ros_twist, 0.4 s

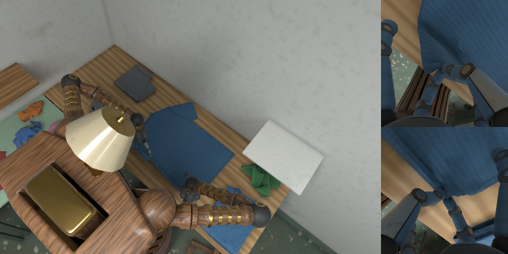R 355 -226 832, -1 0 -100, 11 -99 0, 0, tips 0 -10 179, 115 0 177, 1 10 179, -116 0 177. L 382 248 925, -14 1 -99, 99 -1 -14, 0, tips 0 7 178, 116 0 177, 0 -11 179, -116 0 177. Base. Camera -34 -431 2520, 41 27 -87, 63 -77 6

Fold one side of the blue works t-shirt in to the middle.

right_twist: {linear: {x: 0.040, y: -0.005, z: 0.093}, angular: {x: 0.00, y: 0.00, z: -0.13}}
right_gripper: {position: 0.000}
right_thumb: {thumb_x: 0.000, thumb_y: 0.000, thumb_z: 0.000}
right_index: {index_x: 0.000, index_y: 0.000, index_z: 0.000}
right_middle: {middle_x: 0.000, middle_y: 0.000, middle_z: 0.000}
right_ring: {ring_x: 0.000, ring_y: 0.000, ring_z: 0.000}
left_twist: {linear: {x: 0.000, y: 0.000, z: 0.000}, angular: {x: 0.00, y: 0.00, z: 0.00}}
left_gripper: {position: 0.000}
left_thumb: {thumb_x: 0.000, thumb_y: 0.000, thumb_z: 0.000}
left_index: {index_x: 0.000, index_y: 0.000, index_z: 0.000}
left_middle: {middle_x: 0.000, middle_y: 0.000, middle_z: 0.000}
left_ring: {ring_x: 0.000, ring_y: 0.000, ring_z: 0.000}
cmd_vel: {linear: {x: 0.000, y: 0.000}, angular: {z: 0.000}}
